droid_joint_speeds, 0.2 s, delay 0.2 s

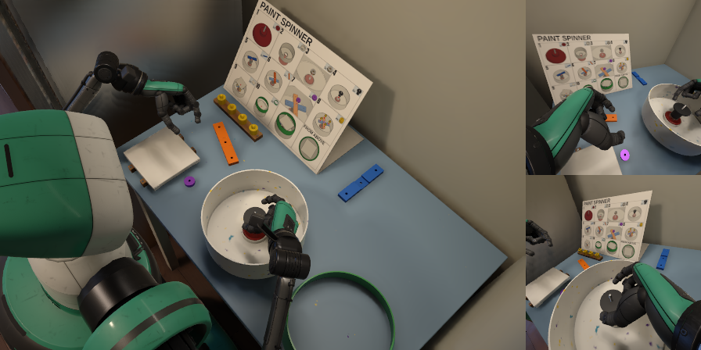R joints 5 32 -10 136 60 -70 38, 376 -50 134, -18 70 -70, 97 26 1, 41, tips 14 8 124, 15 84 125, 6 45 64, -10 42 57, -22 42 52. L joints -1 38 26 135 78 -84 32, 383 226 193, -5 -64 -76, -100 9 -1, 27, tips 15 -18 124, 15 -76 126, 6 -44 74, -10 -40 66, -21 -39 60. Torso joints 278. Base. Camera 56 -438 1096, 35 40 -85, 76 -65 1

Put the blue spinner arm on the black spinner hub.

[0.03, 0.00, 0.01, 0.01, 0.01, -0.02, 0.02, 0.53, 0.000, 0.000, 0.000, 0.000, 0.000, 0.000, 0.000, 0.003, 0.012, 0.000, -0.014, 0.018, 0.000, 0.000, 0.000, 0.00, 0.00, 0.00, 0.00, 0.00, 0.00, 0.00, 0.73, 0.000, 0.000, 0.000, 0.000, 0.000, 0.000, 0.000, 0.000, 0.000, 0.000, 0.000, 0.000, 0.000, 0.000, 0.000, 0.000, 0.000, 0.000, 0.00]
